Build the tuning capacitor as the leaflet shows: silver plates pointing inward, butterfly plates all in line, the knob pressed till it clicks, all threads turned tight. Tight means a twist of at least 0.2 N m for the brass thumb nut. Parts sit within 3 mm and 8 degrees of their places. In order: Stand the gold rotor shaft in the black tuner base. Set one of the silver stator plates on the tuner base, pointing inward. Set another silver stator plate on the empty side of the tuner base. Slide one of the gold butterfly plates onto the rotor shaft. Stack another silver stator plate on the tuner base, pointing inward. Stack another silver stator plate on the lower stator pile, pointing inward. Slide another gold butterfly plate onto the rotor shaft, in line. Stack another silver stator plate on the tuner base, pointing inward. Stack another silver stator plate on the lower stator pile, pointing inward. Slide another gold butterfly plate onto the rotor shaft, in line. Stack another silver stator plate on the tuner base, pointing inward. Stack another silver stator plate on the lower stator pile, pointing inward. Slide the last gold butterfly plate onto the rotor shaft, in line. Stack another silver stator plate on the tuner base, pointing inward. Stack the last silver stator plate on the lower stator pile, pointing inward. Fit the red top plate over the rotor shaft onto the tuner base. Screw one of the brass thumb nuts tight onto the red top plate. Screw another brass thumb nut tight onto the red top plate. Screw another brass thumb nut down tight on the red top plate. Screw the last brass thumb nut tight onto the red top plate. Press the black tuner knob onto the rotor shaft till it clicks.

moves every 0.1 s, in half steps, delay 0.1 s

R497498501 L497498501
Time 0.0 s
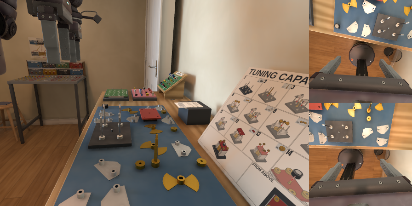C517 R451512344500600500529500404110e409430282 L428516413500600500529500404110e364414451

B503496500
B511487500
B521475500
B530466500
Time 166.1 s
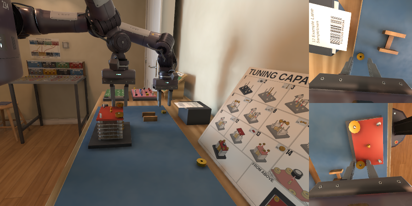C517 R472553396500600499403500476033e458439333 L517567444500600500404500471040e442478438

R499498497500384500500e504504499
R499498497502384501500e502502501
R499500497500386500468e496498505
R498498499500386500500
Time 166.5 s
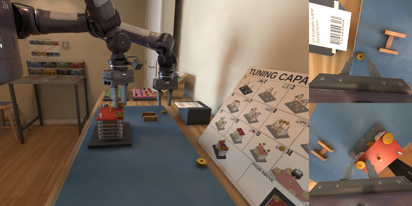C517 R473554396500600500467500406033e457438333 L517567444500600500404500471040e442478438

R498498499500392500500
R499498497500434500500
R497500497500478500500
R497500497500496500500
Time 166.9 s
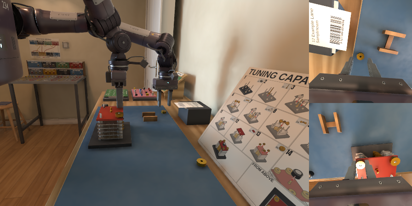C517 R473553396500600500518500402024e453436336 L516567444500600500404500471040e442478438

hold
hold
hold
R497500497500550500500
R497500497500600500500
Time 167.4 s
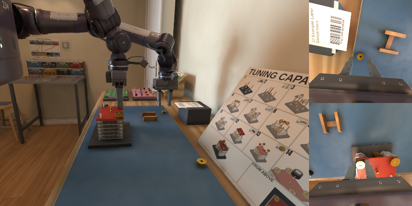C517 R473553396500600500514500401024e453435336 L516567444500600500404500471040e442478438

R497500497500616500500
R497500497500618500500
R497500497500618500500
R497500497500616500500
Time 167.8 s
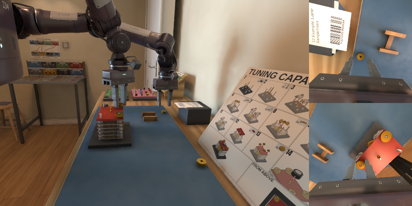C517 R473553396501600500425500434024e461443331 L517567444500600500404500471040e442478438

R497500497500616500500
R497500497500616500500
R497500497500616500500e522532491
R497500497500616500500
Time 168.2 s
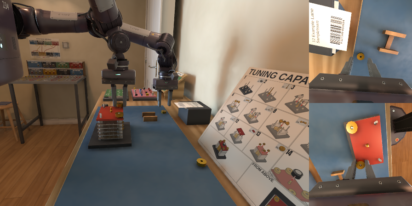C517 R473553396500600499401500516024e467449328 L517567444500600500404500471040e442478439

R499500497500616500500
R499500497500616500500
R499500497501616498500
R499500497501616498500e513528494
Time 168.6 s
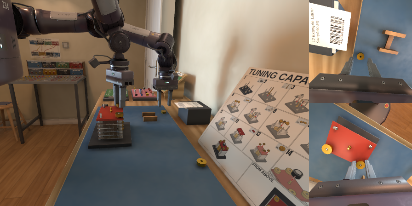C517 R473554396500600500450500586024e471457326 L517567444500600500404500471040e442478439

R499500497500616500500e507518498
R499500497500616500500e504512501
R499500497500616500500e501504503
R499500497500616500500e501506503
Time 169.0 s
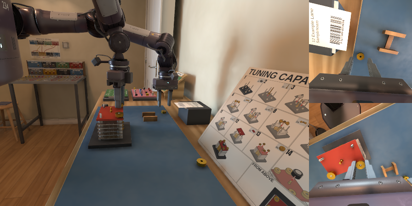C517 R473554396500600500525500597024e472459325 L516567444500600500404500471040e442478438

R499500497500616500500e499500502
R499500497500616500500e502506501
R499500497500614500500e501504503
R497500497500616500500e501504503
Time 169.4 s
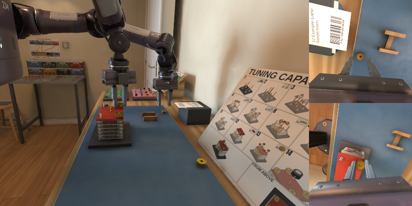C517 R473554396500600500595500532024e472459325 L516567444500600500404500471040e442478438

R497500497500616500500e499500502
R497500497500616500510e501506503
R497500497500616500508e501506503
R497500497500600500500
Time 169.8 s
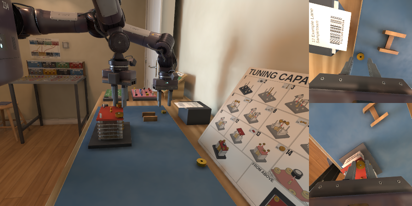C517 R473554396500600501584500446024e473460325 L517567444500600500404500471040e442478438

R497498497500518500500
R499498497500430500500e491480507
R499498497500390500500
R498498499500384500500
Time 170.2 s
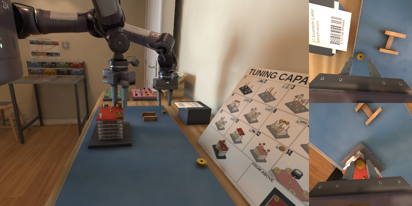C517 R473554395500600500593500463032e472458325 L517567444500600500404500471040e442478438

R498498499500384500500
R498498499500384500500
R499498497500384500500
R497498497500386500500e481472512
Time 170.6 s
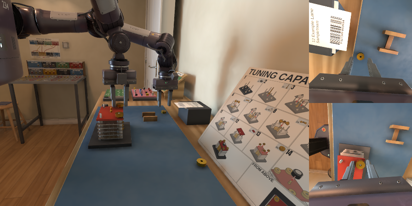C517 R473554396499600500588501548032e469453327 L517567444500600500404500471040e442478438

R496498499502384501500
R498498499502384501500
R499500497500386500500e474472518
R499500497501386498500
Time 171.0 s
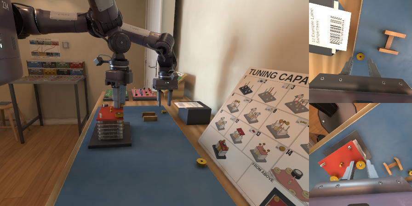C517 R472554396499600500507501600032e463445330 L517567444500600500404500471040e442478438

R499498497501384498500
R499498497500384500500
R499498497500384500500e484486514
R499498497500386500500e495498507
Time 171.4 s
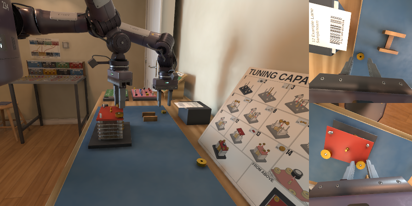C517 R473554396500600499435501576032e459440333 L516567444500600500404500471040e442478438

R498500499500386500500e501504503
R498500499499384502500e503506503
R499498497499384502500e502502501
R497498497502384501500e503504499
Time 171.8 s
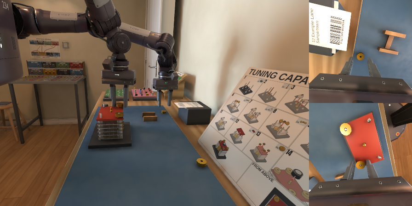C517 R473554396500600499401500487032e458439334 L517567444500600500404500471040e442478438

R497498497502386501500e499502502
R499498497500384500500e501502504
R498498499500384500500e503504503
R498500499500386500468
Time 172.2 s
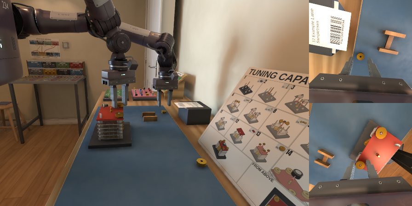C517 R473553395500600500438500421032e457439333 L516567444500600500404500471040e442478438

R499500497500384500500
R499498497500392500500
R499498497500434500500
R499498497
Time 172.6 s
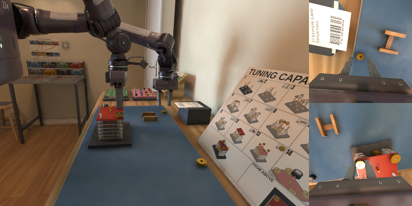C517 R472554396500600500515500401025e453436336 L516567444500600500404500471040e442478438

hold
R499498497500500500500
hold
hold
R499498497500550500500
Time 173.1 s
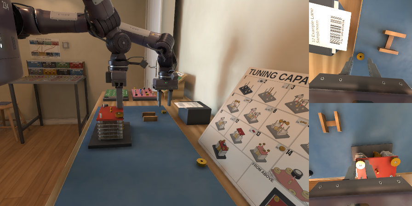C517 R472554396500600500519500402024e452435336 L516567444500600500404500471040e442478438

R499498497500598500500
R499498497500614500500
R499498497500616500500
R499500497500616500500
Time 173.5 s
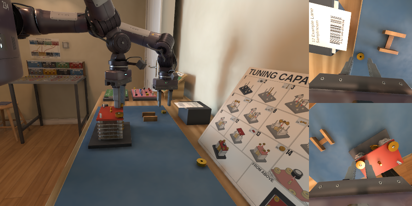C517 R472554396500600500461500408024e457439334 L517567444500600500404500471040e442478438

R499498497500616500500
R499498497500614500500
R497498497500616500500
R497498497500616500500
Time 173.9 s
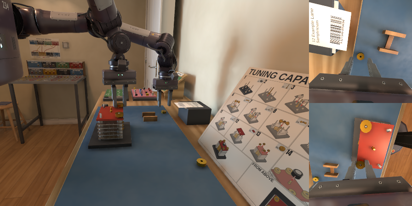C517 R473554396500600500404500472024e464446330 L517567445500600500404500471040e442478438

R497498497500616500500e520530492
R497498497500614500500
R497498497500614500500
R497498497500616500500
